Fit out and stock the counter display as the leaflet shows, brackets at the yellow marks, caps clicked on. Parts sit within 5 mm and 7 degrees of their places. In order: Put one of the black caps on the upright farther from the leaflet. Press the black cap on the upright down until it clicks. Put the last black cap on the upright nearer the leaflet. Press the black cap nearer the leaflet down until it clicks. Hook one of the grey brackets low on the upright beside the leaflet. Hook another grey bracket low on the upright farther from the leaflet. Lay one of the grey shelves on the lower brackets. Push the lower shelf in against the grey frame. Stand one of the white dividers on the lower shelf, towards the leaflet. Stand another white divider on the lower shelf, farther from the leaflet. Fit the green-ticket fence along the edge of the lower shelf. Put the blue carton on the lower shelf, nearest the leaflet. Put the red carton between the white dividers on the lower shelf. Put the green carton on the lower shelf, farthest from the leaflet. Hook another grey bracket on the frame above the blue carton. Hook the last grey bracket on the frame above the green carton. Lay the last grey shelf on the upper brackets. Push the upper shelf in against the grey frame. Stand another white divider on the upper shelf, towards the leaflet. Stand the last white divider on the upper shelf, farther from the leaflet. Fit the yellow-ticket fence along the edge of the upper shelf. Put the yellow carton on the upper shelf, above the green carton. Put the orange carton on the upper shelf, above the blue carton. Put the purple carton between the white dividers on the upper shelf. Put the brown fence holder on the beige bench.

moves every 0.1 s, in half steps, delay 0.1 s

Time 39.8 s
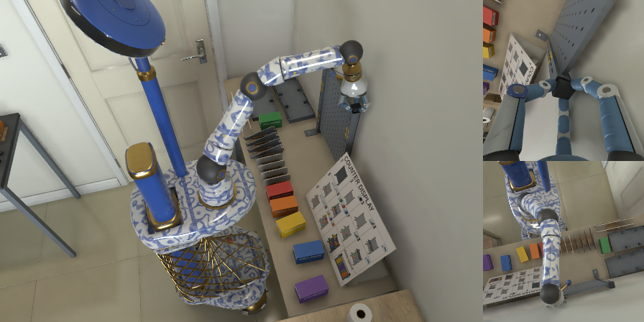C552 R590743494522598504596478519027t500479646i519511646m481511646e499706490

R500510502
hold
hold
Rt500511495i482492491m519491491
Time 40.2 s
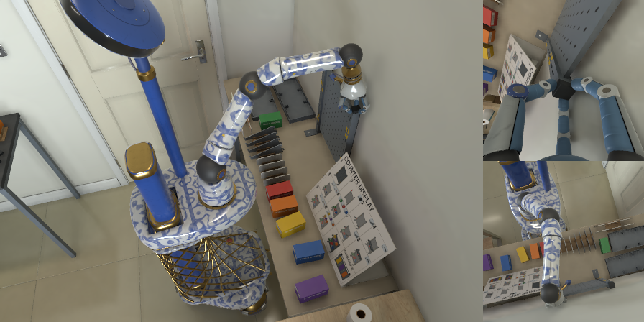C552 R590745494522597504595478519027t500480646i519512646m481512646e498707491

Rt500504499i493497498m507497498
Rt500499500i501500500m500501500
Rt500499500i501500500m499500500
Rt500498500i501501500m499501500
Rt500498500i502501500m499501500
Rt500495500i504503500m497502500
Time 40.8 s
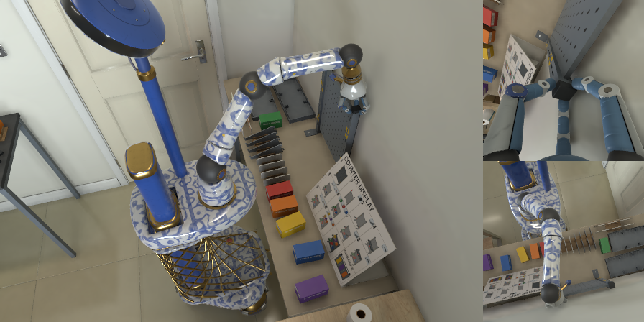C552 R590745494522598504596478520032t500478646i520512646m478513647e498707491

Rt500495500i504502500m497502499
Rt500496500
Rt500497501i503502501m498501500
R502498500
R504486498i503502501
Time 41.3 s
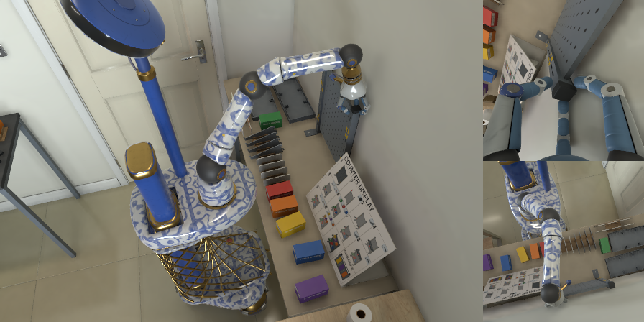C552 R590745494522598504596478520040t500472646i524514646m475514646e498707491

R506474498
R506468500502500502500m499502501
R506474500i501504500
R506486500
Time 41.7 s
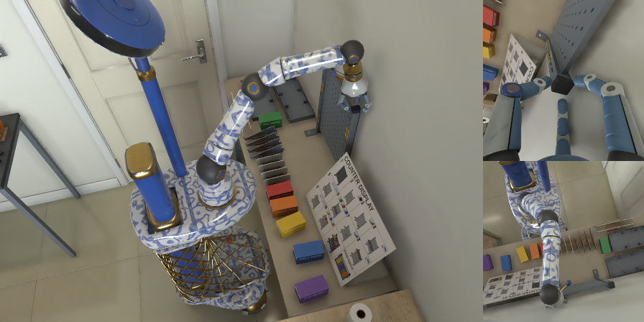C552 R591741494521598504596478519041t500471647i526512647m474513646e501707489

Rm500505500
Rt500506500i495501500m506500500
hold
R504498500t500506500i494500500m506500500
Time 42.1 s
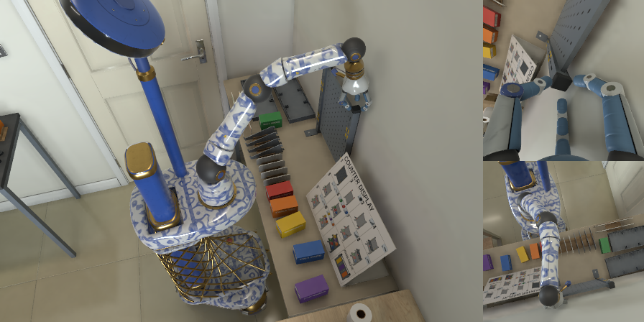C552 R591739494521598505596479519040t500472647i526511646m475512647e502708488

Rt500506500i495500500m506499500
Rt500506500i495500500m505499500
Rt500506500i495500500m505499500
Rt500506500i495499500m505498500
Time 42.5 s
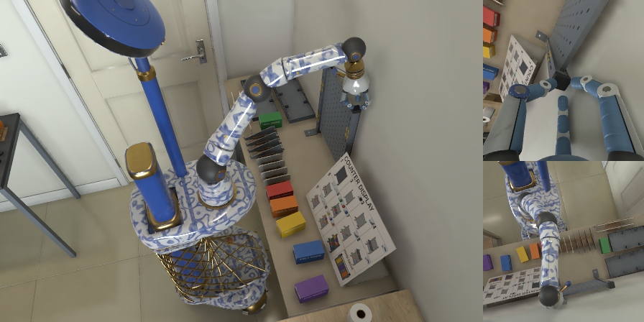C552 R591739494521598505596478520026t500480647i520509646m482510647e502708488

Rt500506500i495499500m505498500
Rt500506500i495499500m505497500
Rt500506500i495498500m505497500
Rt500506500i496498500m505497500
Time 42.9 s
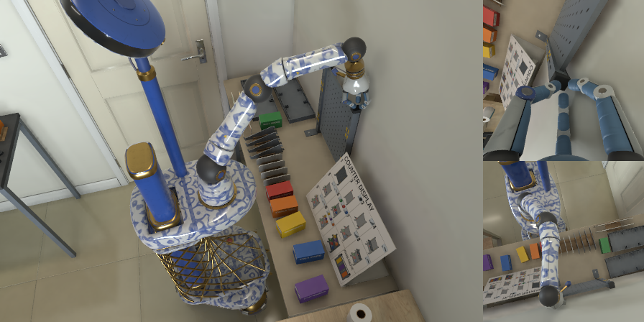C552 R591739494521598505596478520013t500488647i515508647m487508647e502708488

Rt500506500i496498500m505497500
Ri496498500m505497499
Rt500503499i496498500m505497499
R500506500t500502499i495497500m505497499
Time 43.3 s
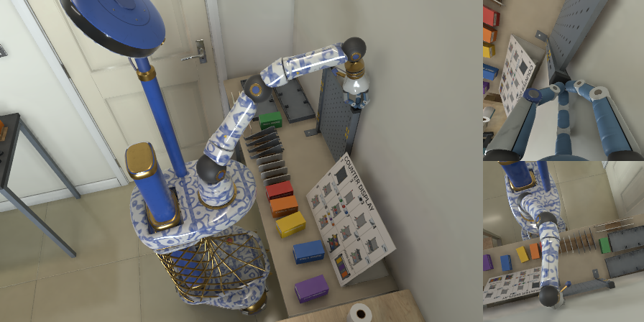C552 R591739494521598505596478519001t500494648i510506647m492505647e502708488

R500514500i495497500
R500520500t500503499i498499499m503498498
R500524500t500509496i491494494m511493493
R504530502t500518489i478486482m524485481
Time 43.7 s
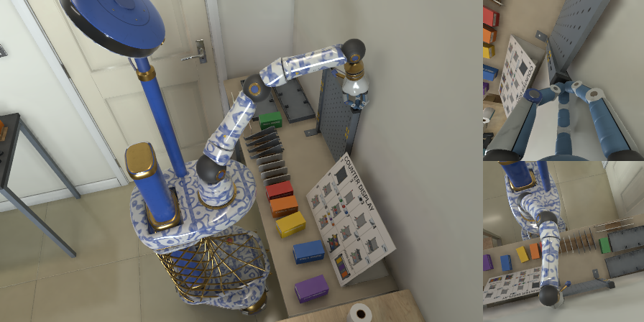C552 R591741494521598505596478519000t500495647i508505648m493505648e501707488

R506534502t500526480i467479468m534478467
R508536502t500528478i465478464m536476463
Ri466478466
Rm535476465
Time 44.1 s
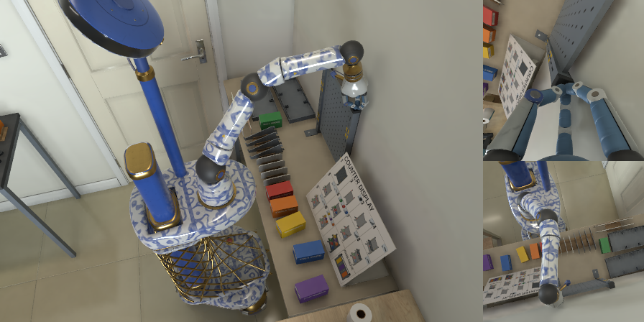C552 R591741494522597505595477519000t500499645i506506646m495507646e500707489

hold
hold
R508516506
R504498506
R490480512500498502500
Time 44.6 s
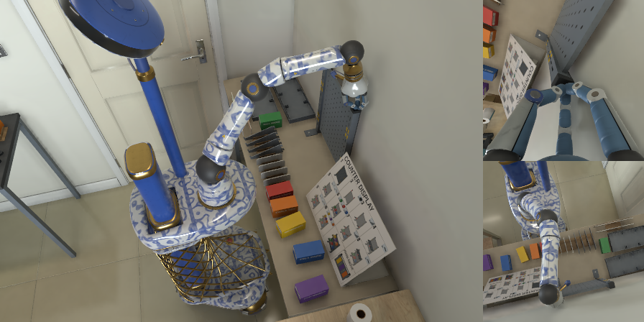C552 R591741494522598505596478519000t500498645i506506646m495506646e501707489

R466468517500494500500t500527479m534476465
R434480525498492498500t500518486i474483477m526481476
R415510534498490496500t500500496i492493493m507492492e392454524
R407532538498488496500t500488501i507502500m492501500e382454516
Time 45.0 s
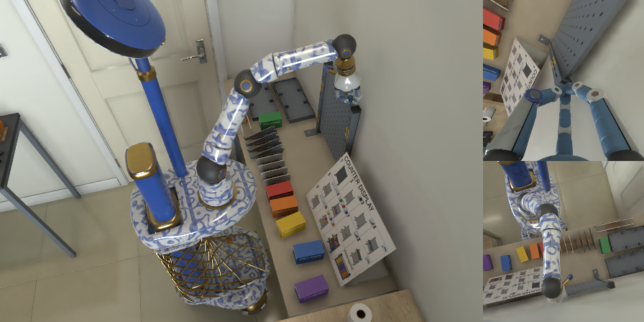C552 R582738498522597505595477523000t500497645i506505646m495506646e494703490

R407542536498486498500t500488502i508504501m491503501e390458500
R413554532496486498500t500491502
R421566529496488498500
R428574527496488498500m498501500
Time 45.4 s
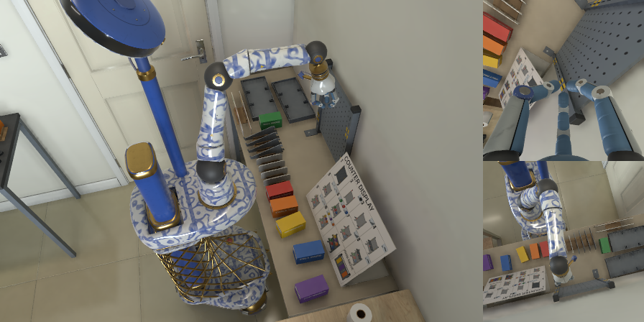C552 R564748505524597506591475533014t500484647i513507646m487507647e470694490

R434580527496488498500
R436584525496488498500e452494491
R438584525496488498500e458498497
R438584525498488498500e464500497
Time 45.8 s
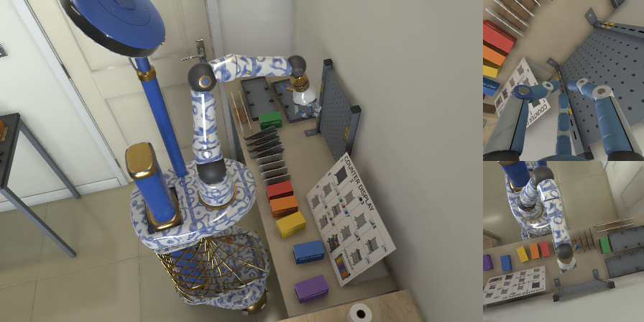C552 R550765511526596505587474541016t500484647i514508647m486508647e458691486

R440584523498488498500e468500499
R438584523498488498500e472504505
R438586523498488498500
R438586523498488498500
